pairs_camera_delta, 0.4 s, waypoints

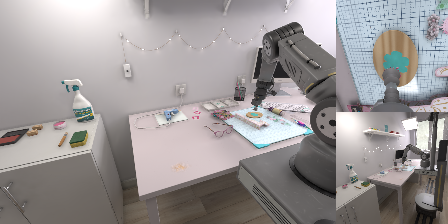R 565 -12 962, 10 79 61, 43 52 -74, 0. Base. Camera 501, -6 -89 -45

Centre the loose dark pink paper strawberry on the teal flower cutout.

position x=+3 y=+30 z=+16 rotation rx=-8.0 ry=-0.2 rz=+1.6
